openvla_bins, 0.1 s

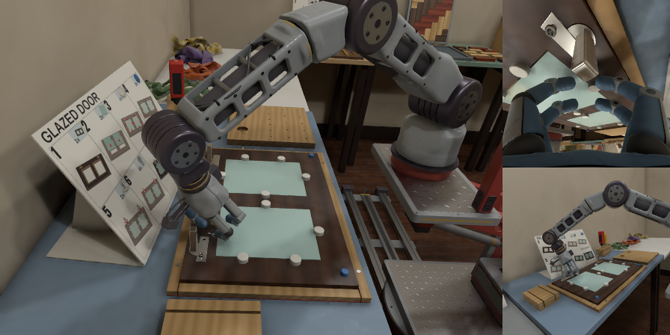R -69 114 749, 20 61 77, -80 -35 49, 26, tips 18 -21 131, 18 21 130, -18 21 131, -18 -21 131. Base. Camera 1356, 5 -85 -53

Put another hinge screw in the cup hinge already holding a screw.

128 131 130 129 128 129 52 128 128 128 128 128 128 128 128 128 128 128 128 128 128 128
